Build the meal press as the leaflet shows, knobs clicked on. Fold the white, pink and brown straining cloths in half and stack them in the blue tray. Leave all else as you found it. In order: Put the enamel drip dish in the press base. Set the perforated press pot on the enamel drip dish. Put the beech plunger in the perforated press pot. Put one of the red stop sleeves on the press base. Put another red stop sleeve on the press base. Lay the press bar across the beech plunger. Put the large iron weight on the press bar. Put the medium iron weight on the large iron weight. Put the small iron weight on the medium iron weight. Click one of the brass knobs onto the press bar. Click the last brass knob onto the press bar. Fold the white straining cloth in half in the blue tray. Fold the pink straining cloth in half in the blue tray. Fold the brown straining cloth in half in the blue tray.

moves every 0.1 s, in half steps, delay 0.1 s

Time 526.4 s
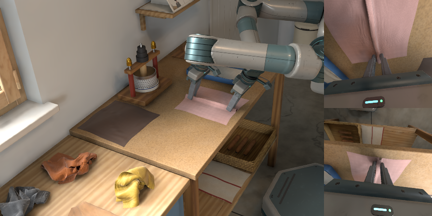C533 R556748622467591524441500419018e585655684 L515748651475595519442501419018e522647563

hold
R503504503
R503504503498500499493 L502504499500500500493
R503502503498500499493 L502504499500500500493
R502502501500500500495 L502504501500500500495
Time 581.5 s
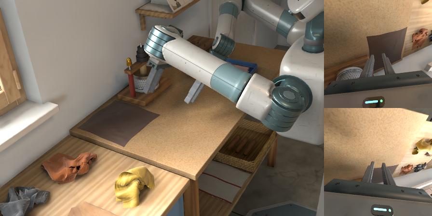C533 R510722599447584491452462421029e573643682 L467723625455588486452463421030e491636554

R450498465515500492500 L452498465515500492503
R437500457518502488500 L439498458518502488500
R431500451520502487500 L432498454520502487500
R426498448522502488500 L425498449522502488500e454514399
R423498449524500488503 L423500449522500488500
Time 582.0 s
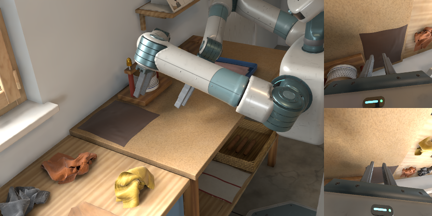C533 R499722593453588501450474418032e561639669 L456723619461592496449475418033e483637541

R421500455522500488500 L421502457522500488500
R419504462522502488500 L418504466522502488500
R415510476520502489500 L416510482520502489500
R413518492517504492500 L414516496517502490500
R414524511512504495500e465528442 L416526516512504493500
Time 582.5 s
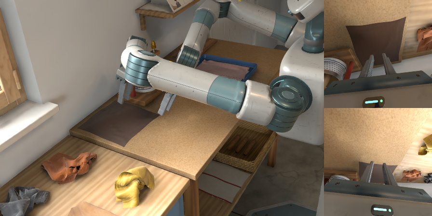C533 R483723585462591515447492416035e548637648 L440724612469595510447491416033e476642524

R416530526507504496500 L418528531508504494500
R417532537505504497500 L422532540505504497500e502556557
R420534541505504497500 L426534548505504497500e509556571
R423540543504504499500 L428540548504504499500
R428544540504504499500 L433546545504504499500
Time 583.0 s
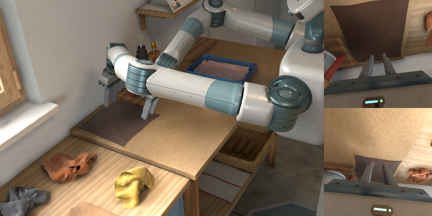C533 R466730591466592521444498417035e542643639 L423730618474595515444498417033e475652529

R436554536 L441554539
R445560532502502501500 L451560534502502501500
R460562524502502501500 L463560527502502501500
R474558518 L476558518
R485546510 L487546511
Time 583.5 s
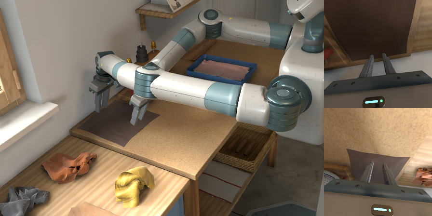C533 R454741597467592523443500418035e538653635 L412741625476595517443500418033e478665543

R492536506 L494536507
L498522501
hold
R501502502
L504498499
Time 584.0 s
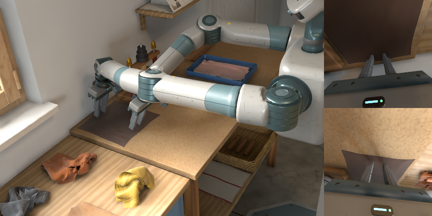C533 R452747598467591524443500418035e537658634 L410748627475595518443500418033e480671548

hold
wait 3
R503498503 L508496502
R505496504
hold
L506496500
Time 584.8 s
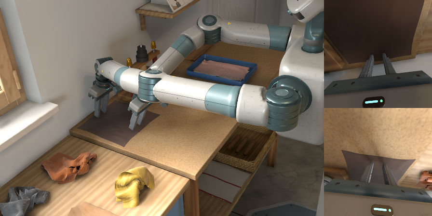C533 R452747598467591524443500418035e537659634 L411748627475595518443500418033e480672548

hold
hold
hold
R502500501 L504498499
R502504501 L504502499
R502506501 L504504499
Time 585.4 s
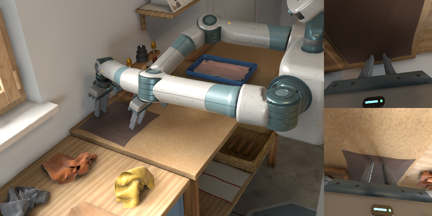C533 R452747598467591524443500418035e537658635 L411748627475595518443500418033e480671548

R502508501 L504506499
R502508501 L505506497
R502508501 L505508497
R502508501
hold
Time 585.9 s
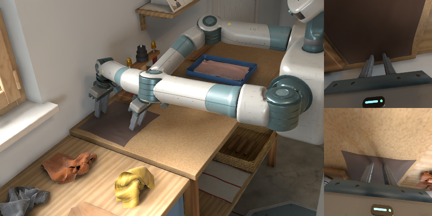C533 R452748598467591524443500418035e537659635 L411748627475595518443500418033e480672548

R502508501500500500497
R502506501500500500509
hold
R504506501
L504506499
R504506501499500498495 L504506499500500500496
hold
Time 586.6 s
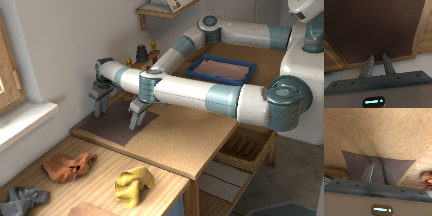C533 R452748598466591524443500418033e537659635 L411748627474595518443500418033e481672548

hold
R504504501500500500500
R504506501500500500495 L505506497498500499495
hold
R502504501500500500496 L505506497498500499496
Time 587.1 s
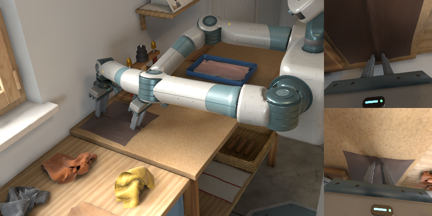C533 R452748598466591523443500418024e537659635 L411748627474595518443500418024e480672548

hold
R502506501500500500496 L505508497500500500496
hold
R504504501501500498495 L505506497500500500495
hold
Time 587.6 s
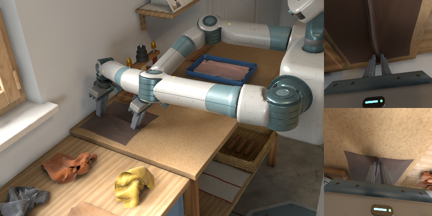C533 R452748599466591524443500418017e537659635 L411748627474595518443500418017e480672548

R504506501500500500494 L504506499498500499494
R502506501500500500494 L504506499498500499494
R502504499500500500495 L504506499498500499495
hold
R502506499 L503506497
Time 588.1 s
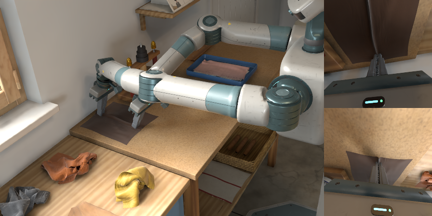C533 R452748599466591524443500418002e537659635 L411748627474595518443500418002e481672548

hold
hold
R502504499
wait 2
R502494499498500499500 L503498497
R502482499 L503486497
R502464501 L503466497
R504444501 L504446499
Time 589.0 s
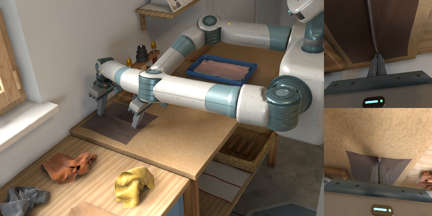C533 R452747598467591523443500418002e537659635 L411748627475595517443500418002e480672548

R504430501 L504428499
R504422501 L506420500
R502418501 L504418499
R502416501 L504416499
R502414501 L504414499
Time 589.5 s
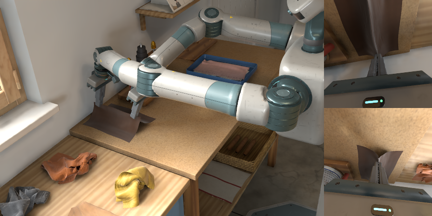C533 R452734599467591523443500418002e538652636 L411734627474595518443500418002e480665547

R504414501 L504414499
R504414501 L504414499
R506414502 L507416498e515460519
R511416497 L514418494
R523422492 L524424488
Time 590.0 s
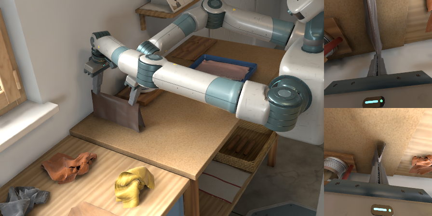C533 R452717599467591523443500418002e540643636 L411718627475595517443500418002e481657548

R538436482500498500500 L540438476
R556454472 L555454468501498498500
R568472467 L567472461
R574486465500498500500 L572484458501498498500e479466419
R576492466 L575492457
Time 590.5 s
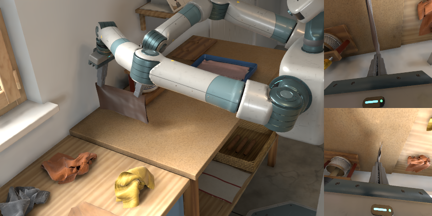C533 R461707594466591523443500418002e544634637 L419708622474595517443500418002e478647537

R577494464501498498500 L577494457500498500500
R577494464501498498500 L577496457
R577494462501496498500 L577496457501496498500
R577496462 L575496457
R579496464e512478501 L574496459e497480451
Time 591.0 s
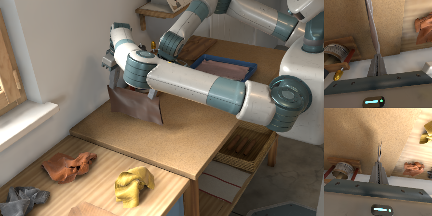C533 R475706587466591523445500417002e547629639 L433707614474595518445500417002e475641521

R579496464498498499500e511476497 L576496459499498498500
R579496464 L574496459
R577496464500498500500 L574496459498498499500
R572496466500498500500 L569496462498498499500
R563496468501498498500 L562496466
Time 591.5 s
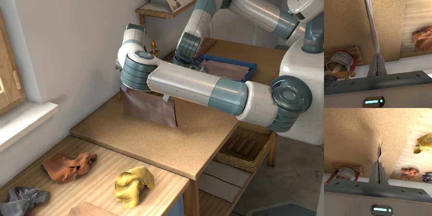C533 R490706580465591522446500416002e549624639 L447707606474595517446500416002e475637511

R555496474 L552496469
R543496481501498498500 L542498477500498500500
R533498487 L532496482
R523498492 L522498490
hold
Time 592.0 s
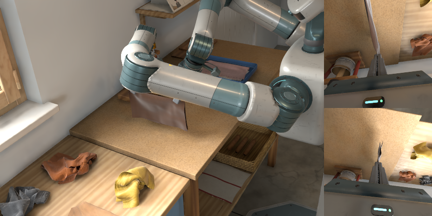C533 R498705575466591522447501415002e550621637 L456707600473595517447500415002e475635505

hold
hold
hold
hold
hold
L501498502
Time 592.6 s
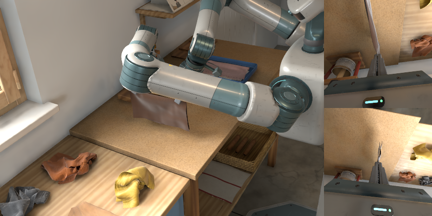C533 R499705575466591522447501415002e550620636 L457707600474595517447500415002e475635504

hold
hold
hold
hold
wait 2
B500495500
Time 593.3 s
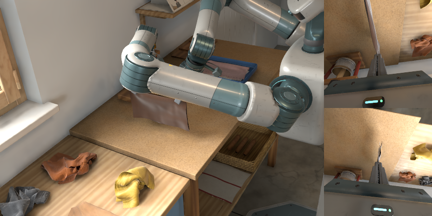C533 R499705575466591522447501415002e550620636 L456707600474595517447500415002e475635504

B499486500
B497475500
R507496506 B496464499
B495453499
B494445499
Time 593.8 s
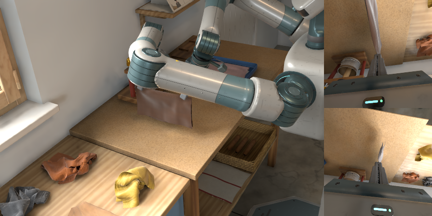C533 R506705584466591522447501415002e556620644 L464707610474595517447500415002e481635513

B493439500
B493435499
B493433499
B493433499
B493434499
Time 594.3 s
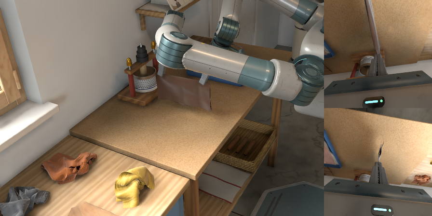C533 R527705611466591522447501415002e576620670 L485707637474595517447500415002e501635539

B493438499
B494444499
B495452500
B496461500
R499500498500500500500 B497472499
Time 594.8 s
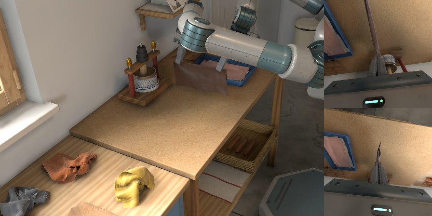C533 R546705636466591522447500415002e595621695 L503707662473595516447500416002e520635564

B498484499
hold
hold
hold
hold
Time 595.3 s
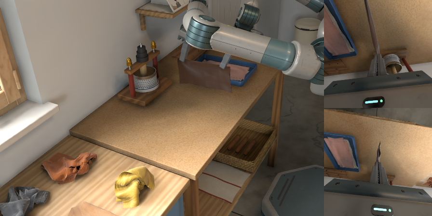C533 R549706640466591522446500416002e601621702 L507707666474595517446500416002e525635570

hold
hold
hold
hold
hold
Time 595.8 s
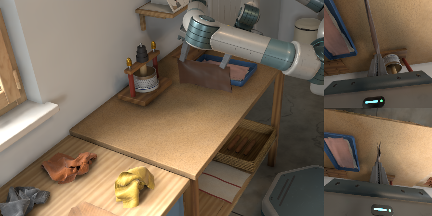C533 R549705640466591522446500416002e601621702 L507707666474595517446500416002e525635570

hold
hold
hold
hold
hold
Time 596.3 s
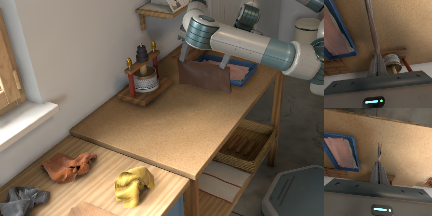C533 R549705640466591522446500416002e601621702 L507707666474595517446500416002e525635570

hold
hold
hold
hold
hold
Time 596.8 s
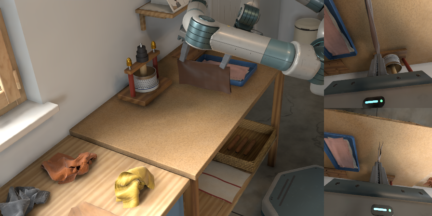C533 R549705640466591522446500416002e601621702 L507707666474595517446500416002e525635570

hold
hold
hold
hold
hold
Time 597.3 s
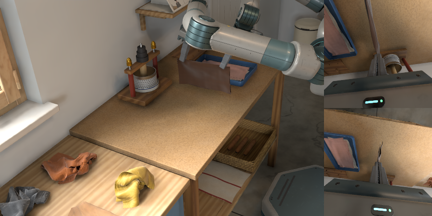C533 R549705640466591522446500416002e601621702 L507707666474595517446500416002e525635570

hold
hold
hold
hold
hold
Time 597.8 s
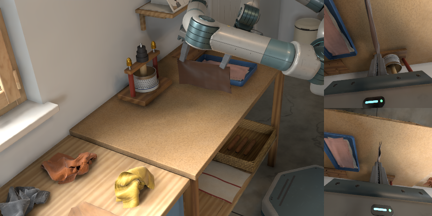C533 R549705640466591522446500416002e601621702 L507707666474595517446500416002e525635570

hold
hold
hold
hold
hold
